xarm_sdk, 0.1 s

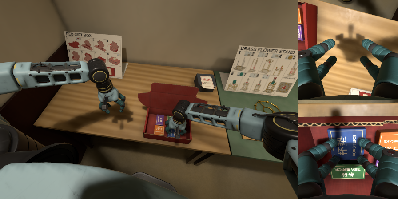R 426 -13 794, 0 -1 -100, -20 98 -1, 35, tips 19 -26 131, 19 26 131, -19 25 131, -19 -25 131. L 369 293 952, -4 -8 -100, -41 91 -5, 46, tips 19 31 131, 19 -31 131, -19 -31 131, -19 32 131. Base. Head 20 54. Camera 122 27 1473, 54 20 -81, 34 -94 0
right.set_servo_cartesian([426.3, -12.6, 793.6, -179.7, -0.2, -168.4])
right.set_gripper_position(267)
right.move_thumb(18.6, -25.7, 131.0)
right.move_index(18.6, 25.6, 131.4)
right.move_middle(-18.6, 25.3, 131.0)
right.move_ring(-18.6, -25.0, 131.3)
left.set_servo_cartesian([368.7, 292.8, 952.1, -176.9, -3.9, -156.0])
left.set_gripper_position(348)
left.move_thumb(18.8, 31.2, 131.0)
left.move_index(18.6, -30.8, 131.1)
left.move_middle(-18.6, -30.8, 131.3)
left.move_ring(-18.6, 32.0, 131.3)
base.move(0.0, 0.0, 0.0)
head.move(20.0, 54.4)

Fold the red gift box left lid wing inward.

right.set_servo_cartesian([426.7, -13.0, 788.0, -179.7, -0.2, -168.4])
right.move_thumb(18.6, -25.7, 131.5)
right.move_index(18.6, 25.4, 131.5)
right.move_middle(-18.6, 25.8, 131.3)
right.move_ring(-18.6, -25.4, 131.4)
left.set_servo_cartesian([392.5, 291.9, 946.4, -174.9, -7.3, -145.2])
left.set_gripper_position(299)
left.move_thumb(18.8, 28.3, 130.9)
left.move_index(18.6, -26.8, 130.1)
left.move_middle(-18.6, -26.8, 130.3)
left.move_ring(-18.6, 26.0, 130.3)
base.move(0.1, 0.3, 0.0)
